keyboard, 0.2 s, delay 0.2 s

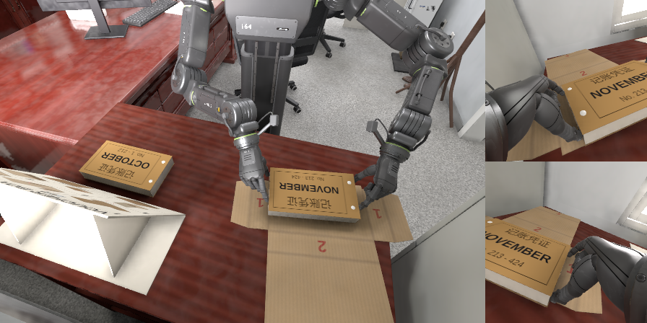R 71 543 378, 45 89 -12, -14 -7 -99, 50, tips 7 -3 103, 11 81 104, 5 37 63, -8 34 55, -18 32 50. L 297 540 356, -50 87 -3, 7 7 100, 50, tips 7 3 104, 11 -81 105, 5 -37 62, -8 -34 56, -18 -33 50. Base. Camera 1399, 1 76 65, 100 -1 0

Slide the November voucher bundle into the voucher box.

R> d5 s7 x3 thumb 2 1 1 index 1 0 0 L> d5 s7 x3 thumb 2 -1 0
